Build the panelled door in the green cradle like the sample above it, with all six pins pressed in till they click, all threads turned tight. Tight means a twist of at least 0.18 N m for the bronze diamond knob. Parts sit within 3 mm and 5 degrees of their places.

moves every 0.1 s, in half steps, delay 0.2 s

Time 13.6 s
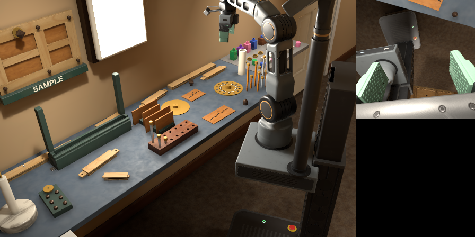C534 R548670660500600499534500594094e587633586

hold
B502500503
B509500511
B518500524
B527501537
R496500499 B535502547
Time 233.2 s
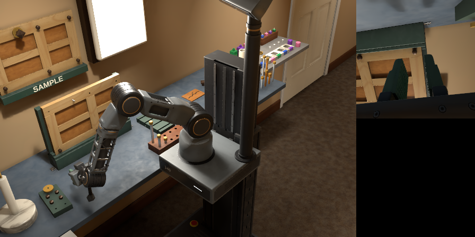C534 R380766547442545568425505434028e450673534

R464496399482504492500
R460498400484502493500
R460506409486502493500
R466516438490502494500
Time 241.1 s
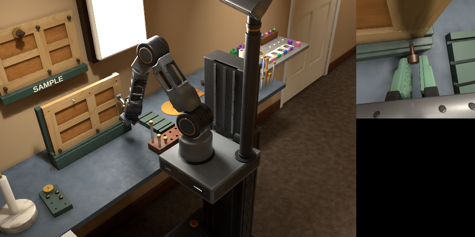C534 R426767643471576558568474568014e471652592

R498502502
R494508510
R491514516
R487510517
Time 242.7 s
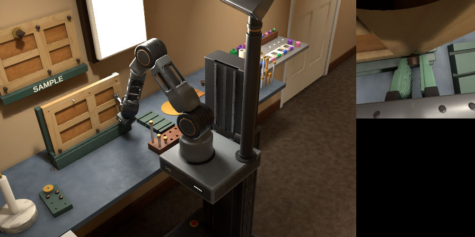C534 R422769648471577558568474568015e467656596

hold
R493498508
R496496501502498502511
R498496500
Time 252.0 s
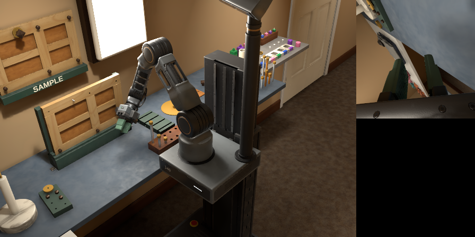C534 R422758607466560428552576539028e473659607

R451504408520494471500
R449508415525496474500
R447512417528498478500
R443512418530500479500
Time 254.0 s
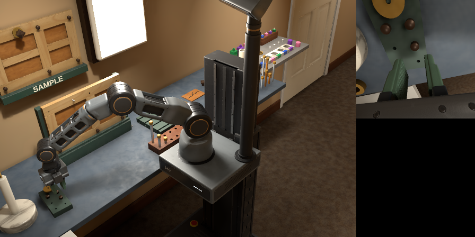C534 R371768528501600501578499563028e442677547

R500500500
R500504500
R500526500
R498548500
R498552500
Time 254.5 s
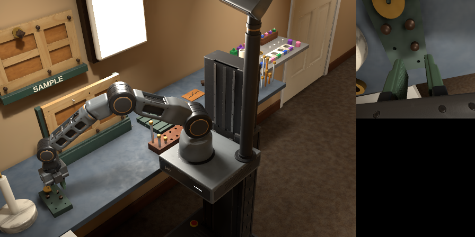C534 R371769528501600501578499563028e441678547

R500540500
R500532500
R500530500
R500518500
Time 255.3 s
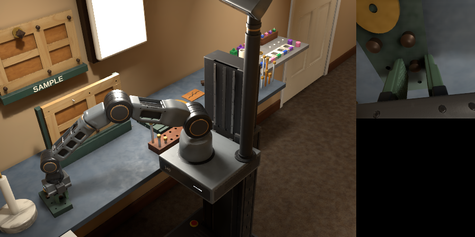C534 R371782528501600501578499563028e438685546

hold
hold
hold
hold
hold
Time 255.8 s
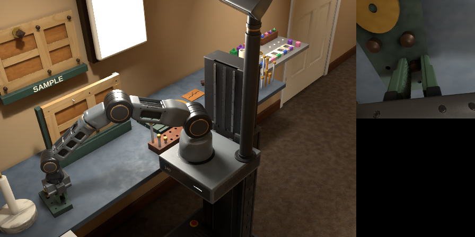C534 R371782528501600501578499563015e438685546

hold
R500484500
R498466502500498502500
R496452517506498507500
R494446536515500513500
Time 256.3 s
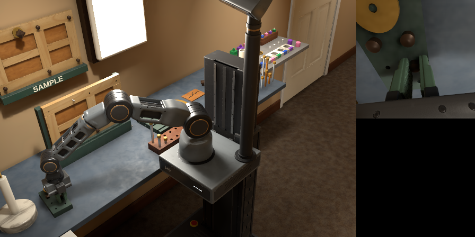C534 R371780528500600501578499563014e439682546

R491444551523500520500
R490444557527498523500
R490448555528498525500
R491452551528498527500
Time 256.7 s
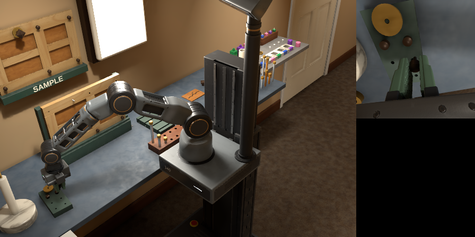C534 R369769536489599513577500564014e444673548

R492452549530498526500
R493452544530498526500
R493454542528498527500
R492456541528498527500
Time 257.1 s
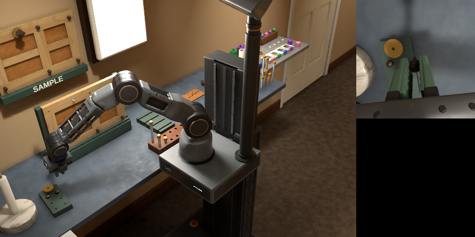C534 R367759546473592530576501565014e449666549

R494456538530498526500
R494454538530498526500
R496454538530498526500
R496452538530498526500
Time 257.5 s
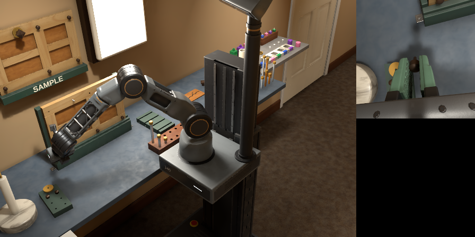C534 R366749556454574549574502567014e454660550

R496452536528498527500
R496450536528498527500
R496450538530498526500
R496448538530498526500
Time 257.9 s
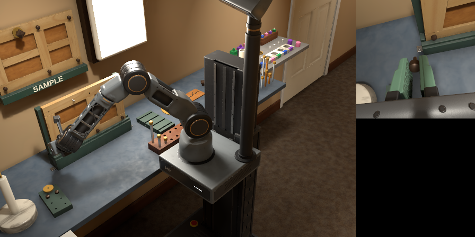C534 R365738563441552562573502568014e457657551

R498448537528498527500
R498444539528498527500
R497442544528498527500
R495444544528498525500
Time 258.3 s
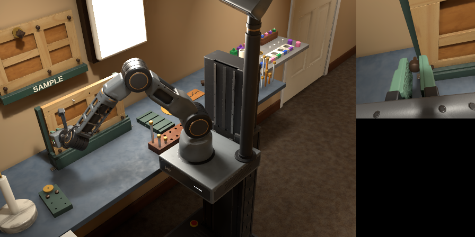C534 R364729570433529568572501570014e458656552

R492458539523500520500
R490476529515500513500
R491490516
R497498505
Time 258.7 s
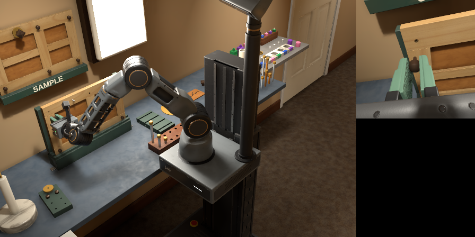C534 R363717580429502571571499571014e457656556

hold
hold
R488500511
R478500521500500502500
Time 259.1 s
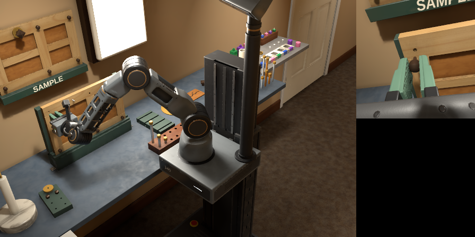C534 R362716581429499570570499571014e457657556

R476500524
R483498518
R492498510
hold
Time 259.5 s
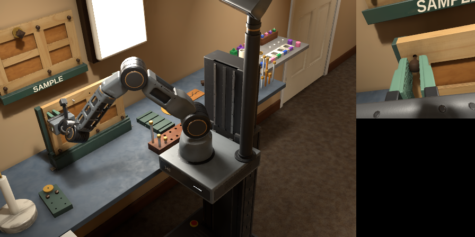C534 R358716586429499571571500571014e454658558

hold
hold
hold
R493500506
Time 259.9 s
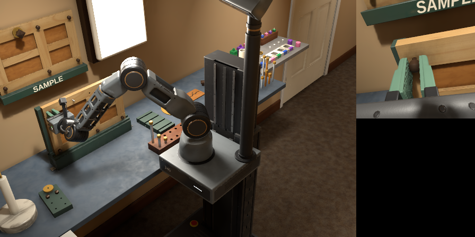C534 R358716586429499570570500571014e454659558

R488500511
R485500514
R483500516
R483500516
R480500519
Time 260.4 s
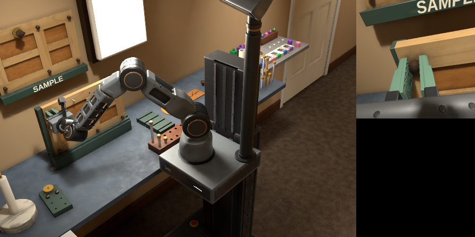C534 R356716587429499571571500571014e454659559

R480500521
hold
hold
R492500508
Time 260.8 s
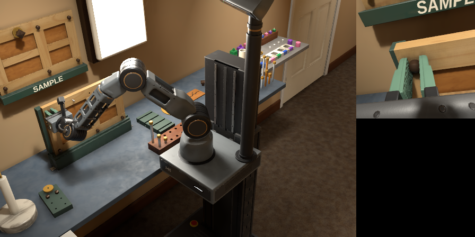C534 R355716588429499570570500571014e453660560

R498500502500500500511
R500500502
R500500502
R500500500
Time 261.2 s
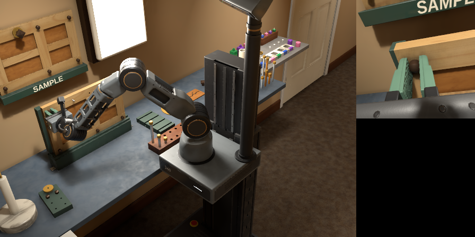C534 R355716588429499570570500571014e453659559

hold
R498500498
hold
hold
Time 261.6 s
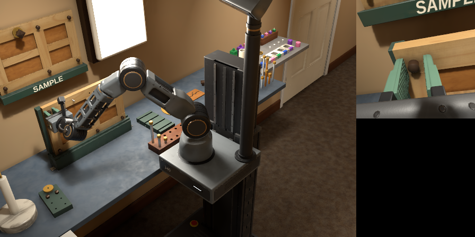C534 R356716588429499571571500571025e453659559

hold
R512500489
R524502476
R524516462492500492500
R515532456482500483503
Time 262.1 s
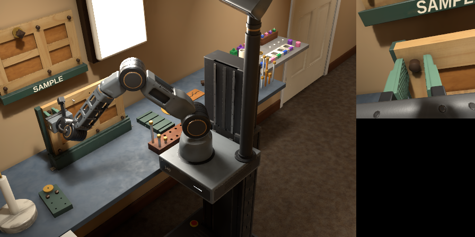C534 R357716586429499570570500571025e454658558

R506544454477502478500
R501546457474502475500
R495546458472502473500
R493544460470502474500
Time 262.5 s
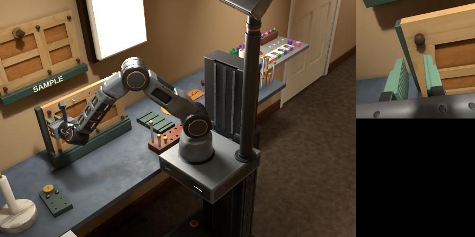C534 R360722578430513570571500571025e456658555

R496544462472502473500
R496542462472502473500
R494540464472502473500
R494538462472502473500
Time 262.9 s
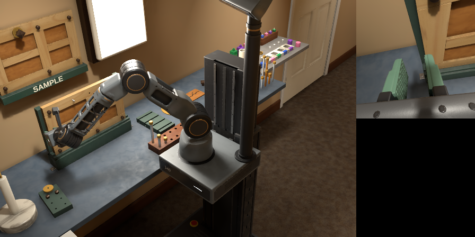C534 R359732570437541566572501569028e455659552

R496538462472502473500
R495538460470502474500
R495536460470502476500
R497538460472502475500
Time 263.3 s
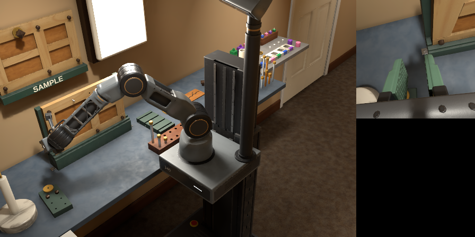C534 R358741561450568554574501567028e452662551

R497538458472502473500
R496536456472502473500
R496536456472502473500
R498538453472502473500
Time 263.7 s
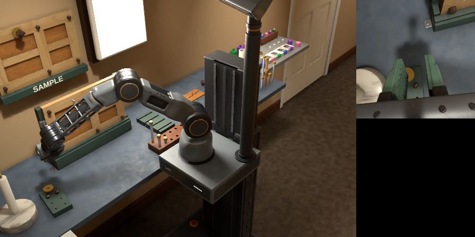C534 R357748553463583541575501566028e448667550

R499540447470502474500
R498540445470502474500
R499544441472502475500
R499548441474502477500
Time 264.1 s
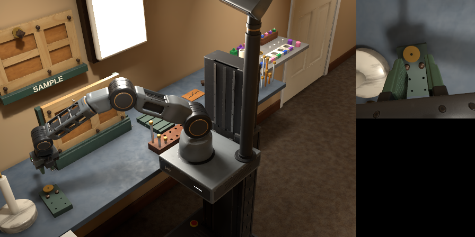C534 R356756543481596522576500564028e442676550

R500544453480502482500
R502536471485502487500
R501520487
R501506496498500498500
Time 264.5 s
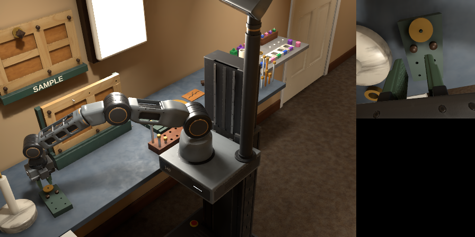C534 R356766531498600504577499563028e436690548

hold
hold
hold
hold
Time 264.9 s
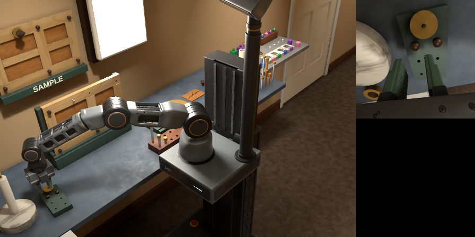C534 R356768529500600501578499563028e435693548

R498500502
hold
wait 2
R500526500
R500550500498500498500
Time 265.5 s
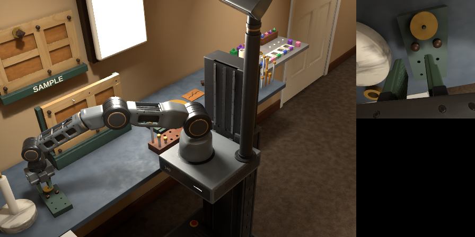C534 R356768529500600501578499563028e435693548

R502552500
R500538500
R502534500
R500530500
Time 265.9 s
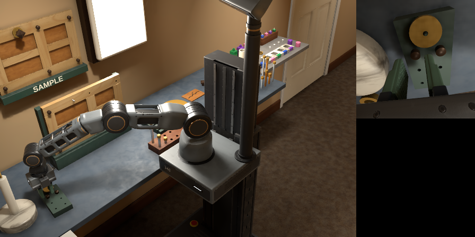C534 R356777529501600500578499563028e433698548

R500518500
hold
R500500500
R500500500500500500472
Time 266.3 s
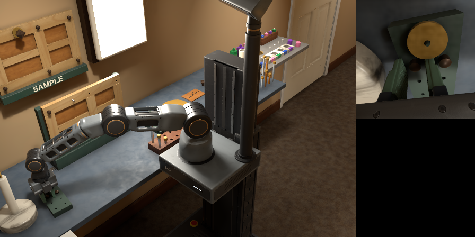C534 R356782529501600500578499563028e433701548

hold
hold
hold
hold
hold
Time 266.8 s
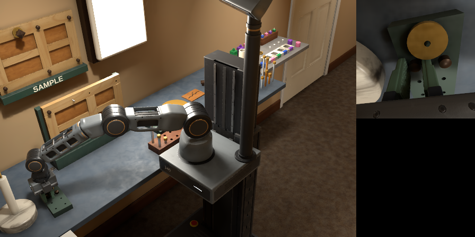C534 R356782529501600500578499563016e433701548

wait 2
R500484500
R500468502502500502500
R504448509505500505500
R513438522510498506500
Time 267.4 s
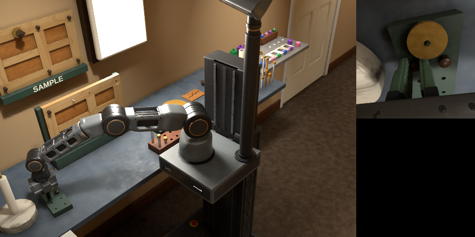C534 R356780529501600500578499563014e433699548

R527436547519496510500
R540442569526494515500
R546448580529492520500
R547454582529492520500
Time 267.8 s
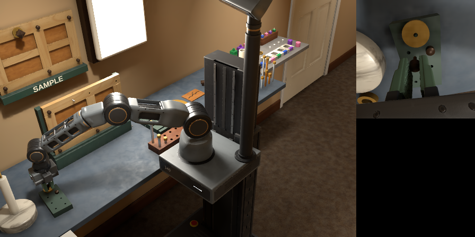C534 R360768536494599510576498564014e440680550

R541462577531494520500
R537466574531494520500
R536466572531494520500
R534466570531494520500
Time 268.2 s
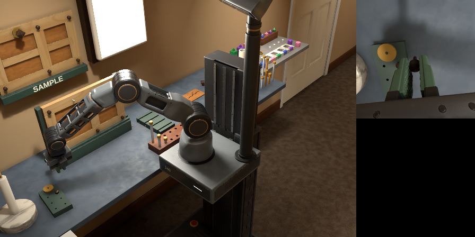C534 R369759551480594528574496568014e448666552

R531466569531492522500
R529464569531492522500
R529462565531494522500
R529462565531494522500
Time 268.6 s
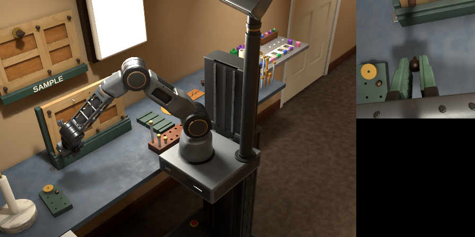C534 R376752566465581546571491570014e457656556

R526460564531494520500
R526458564531494520500
R526456564531494522500
R526454562531492522500
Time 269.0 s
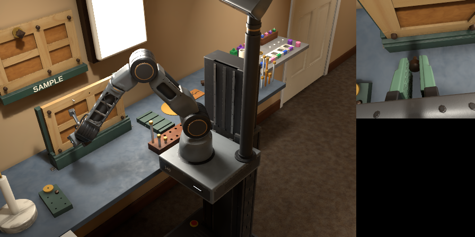C534 R382744580451563560569486571014e465650559

R524452562529492522500
R527450566529494522500
R529446567531494522500
R531442567531494522500
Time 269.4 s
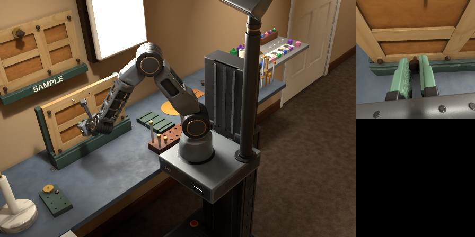C534 R389733596438537569567481571014e471646564

R534442572529494522500
R534446572527494519500
R525460560521496514500
R515476540514498509500
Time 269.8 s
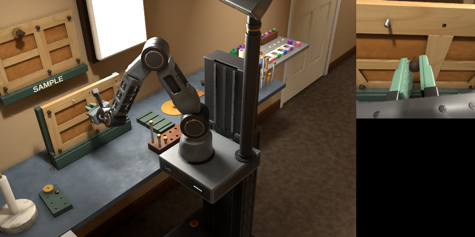C534 R394722608431514571567477570014e475644568

R504490520
hold
hold
hold
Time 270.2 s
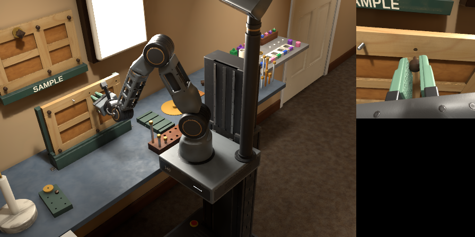C534 R398716618429501570568474569014e478643572

hold
R490500512500500502500
R478500523502500502500
R476500524
R483500516
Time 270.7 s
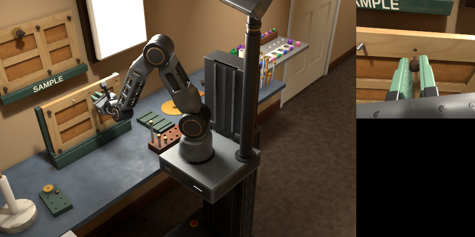C534 R398716619429501570568474569014e477644573

hold
R497500503
hold
hold
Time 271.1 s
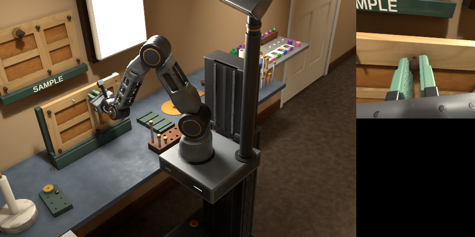C534 R394716622429500570568474569014e474645575

R493498506
R488498511
R485500516
R481500518
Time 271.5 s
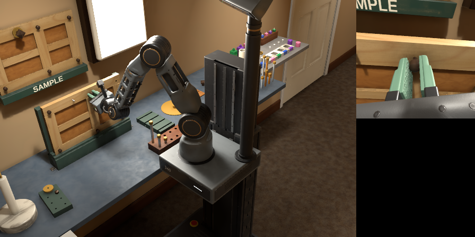C534 R393716623429500570568474569014e474645575

R483500518
R478500521
R478500521
hold
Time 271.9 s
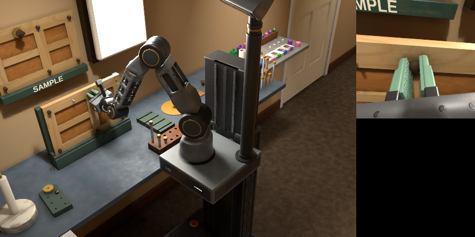C534 R392716624429500570568474569015e473646576

R485500516
hold
R487500515
R492500508
R498500502498502500511
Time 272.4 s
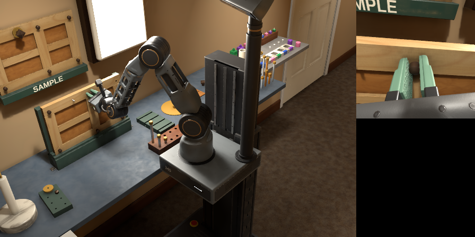C534 R392716624429500570568473569014e473646576

R500500502
R500500500500500500500
hold
hold
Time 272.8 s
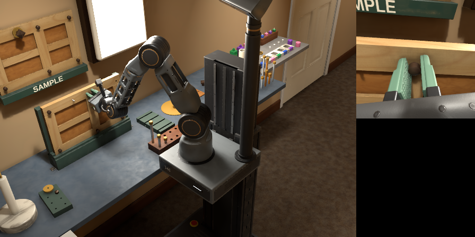C534 R392716625429500571568474568025e473646576

hold
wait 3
R500500498
hold
hold
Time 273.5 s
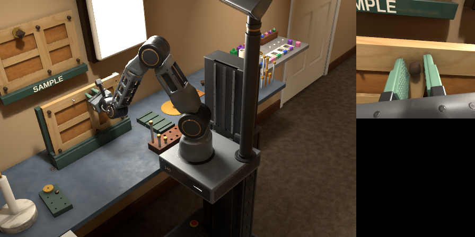C534 R392716624429500570568474568025e473646576

hold
R512494487
R524490476
R520492479500500502500
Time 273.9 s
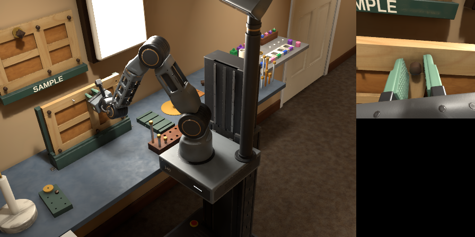C534 R392716624429500570568474568025e473646575

R508498492
hold
hold
R500498500500500500475
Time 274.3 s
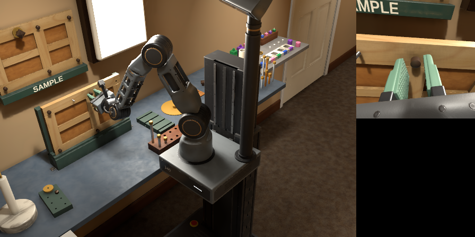C534 R395715621429499570568474568025e476644573

hold
R500500500
hold
hold
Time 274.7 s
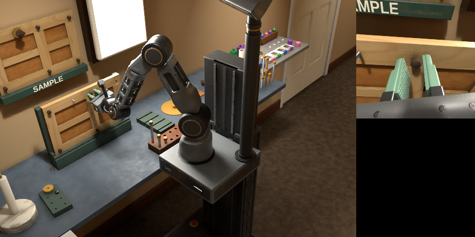C534 R395715621429499570568474568014e476644573

hold
hold
hold
R492500508
R483500516
